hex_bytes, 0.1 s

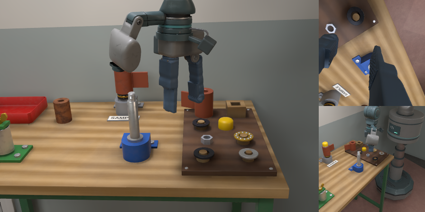R 14 271 650, -6 100 -4, -78 -8 -62, 56. Camera 399, -2 39 92, 100 5 0

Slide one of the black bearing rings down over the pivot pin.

87C79D8CD7E67F8827602
